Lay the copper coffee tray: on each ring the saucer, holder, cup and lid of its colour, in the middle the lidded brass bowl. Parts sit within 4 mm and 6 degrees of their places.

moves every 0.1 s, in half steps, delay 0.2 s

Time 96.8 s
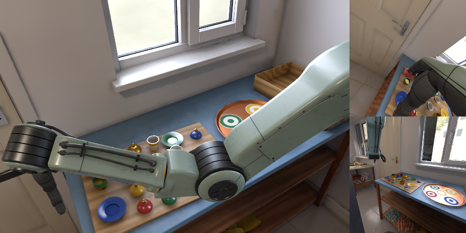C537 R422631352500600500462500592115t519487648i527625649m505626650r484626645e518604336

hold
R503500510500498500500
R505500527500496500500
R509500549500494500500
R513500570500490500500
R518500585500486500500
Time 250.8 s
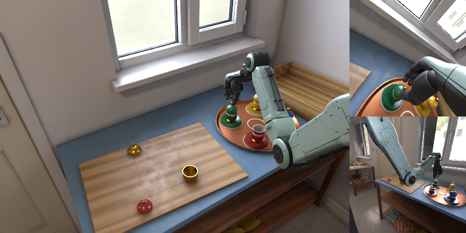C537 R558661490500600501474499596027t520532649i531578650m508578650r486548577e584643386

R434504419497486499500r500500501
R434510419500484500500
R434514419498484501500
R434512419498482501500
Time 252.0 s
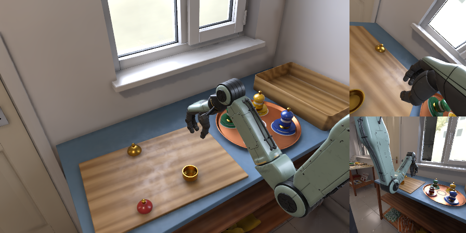C537 R516664436500600501440500580029t520532649i531580650m508580650r486548580e579654357

R435512421498480501500
R434512419498480501500
R434512419498480501500
R435512421499482503500
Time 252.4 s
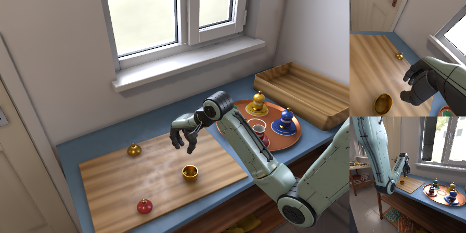C537 R499667416501600500427500568029t520532649i531580650m508580650r486548580e579655349

R435512421499482503500
R435510421498482501500
R435510421498484501500
R435512421498486501500
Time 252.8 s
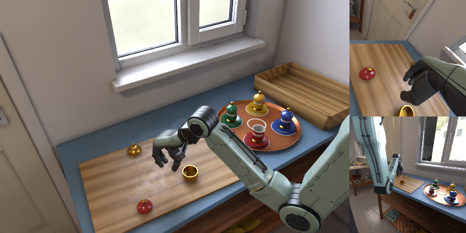C537 R485670398500600501418500557029t520532649i531580650m508580650r486548580e577655346

R439514423498486501500
R445516431499488503500
R458518447499492503500
R471520465
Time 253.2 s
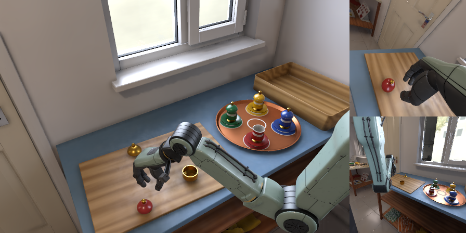C537 R472673381500600500412500548029t520532649i531580650m508580650r486548580e573654344

R487514484500498500500
hold
hold
R500518500498500501500t500502500i499496500m500498500
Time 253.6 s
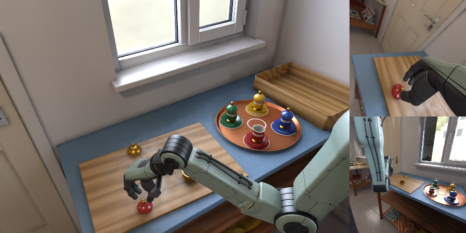C537 R468676376501600501411500546029t520532649i531580650m508580650r486548580e572654343

R500536500t500503499i499497499m500499499
R501534502t500505499i499497499m500498499r500501497
R501524502t500499500i500499500m500501500r500500501
R500512500t500502500i500498500m500499500r500500499
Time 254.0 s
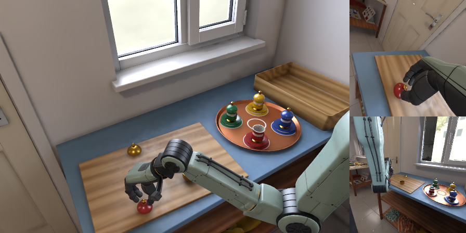C537 R468681376500600500411500546023t520535648i530577650m508578649r486549579e574654343

Rr500500498
Rr500500496
Rt500499500i500501500m500500501r500500502
Rt500500501i500499501
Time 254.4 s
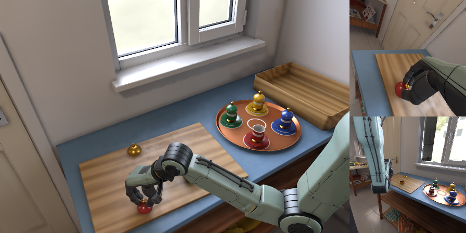C537 R468683376500600500411500546021t520537648i530575650m508577649r486549576e574654343

Rt500503500i500496500m500496500
Rt500504500i500495500m500495500
Rt500505500i500494500m500495500
Ri500495500m500495500
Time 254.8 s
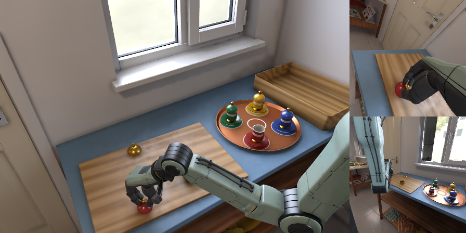C537 R468683376500600500411500546016t520539648i530572650m508574650r486549580e574654343

Rt500504500i500494500m500495500
Rt499504500i500494500m500495500
Rt499500500i500499500m500495500
Rt500501499i500497499m500499499
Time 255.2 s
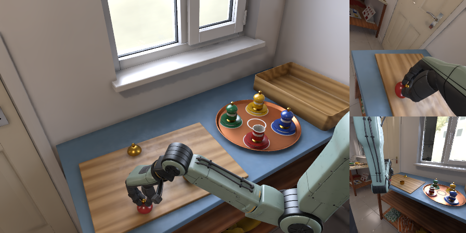C537 R468683376500600500411500546006t520542649i531566651m508569650r486549580e574654343

Rt501505499i500497499m500499499r500500498
R500498500r500500496
R503484501t501505499
R506466504m500498499r500500497
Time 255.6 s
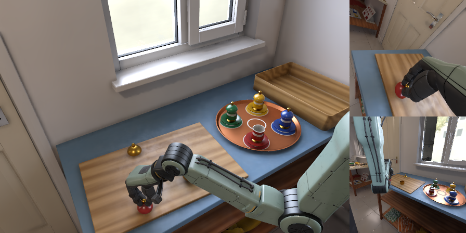C537 R468683376500600500411500546005t520543649i531565650m508568650r486549578e574654343

R523454515500504500500r500501497
R545450531500508500500i499497499
R565460545500512500500
R579474554500514500500
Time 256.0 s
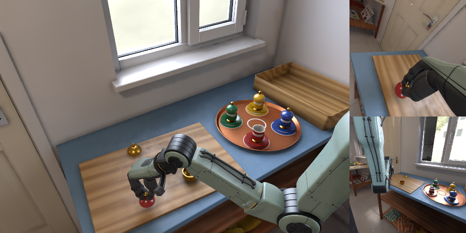C537 R471675378500600500412500548005t520543649i531565651m508568650r486549574e574654343

R583484559499516498500
R586490560499518498500
R587492561501520497500
R587492561502520499500
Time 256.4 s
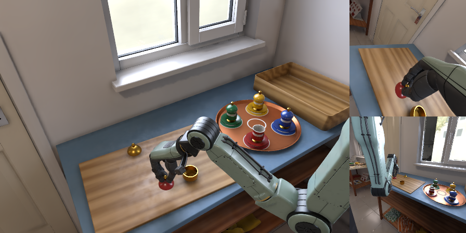C537 R491669392499600499419500559005t520543649i531565650m508568650r486550573e584656342

R586492560502522499500
R587494561501524497500
R587494561501524497500
R586494560501524497500
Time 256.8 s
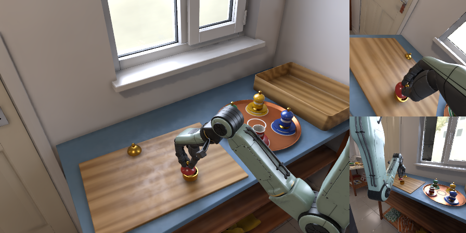C537 R508668404499600500429499570005t520543649i531565650m508568650r486550573e589656340

R587492561502524499500
R587492561502524499500
R587494561501524497500
R587492561501524497500
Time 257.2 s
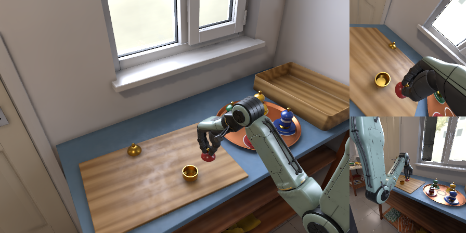C537 R530666419499600500444499583005t520543649i531565650m508568650r486550573e592656338

R587492561501522497500
R587492561501522497500
R587492561502522499500
R587492561502522499500
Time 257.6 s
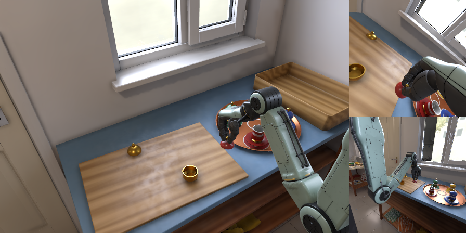C537 R547664431499600500457500591005t520543649i531565650m508568650r486550573e591656340

R587494561501520497500
R586494560499518498500
R583496559499516498500
R575500556501514497500
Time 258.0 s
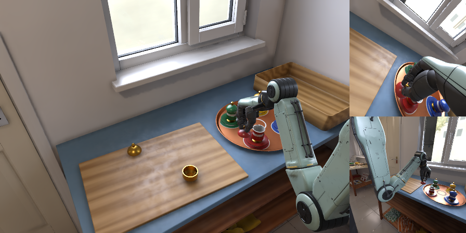C537 R568663446499600499474500596005t520543649i531565650m508568650r486550573e591656349

R559506542502512499500
R541510529502508499500
R521508514
hold
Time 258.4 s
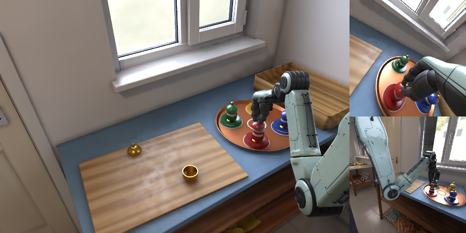C537 R582664455499600500482500598005t520543649i531565650m508568650r486550573e592655355

hold
hold
R498510501
R496520502
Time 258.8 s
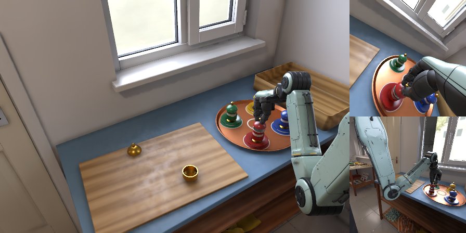C537 R582664456499600500482500598005t520543649i531565650m508568650r486550573e592655355

R496520502
R498512501
hold
hold
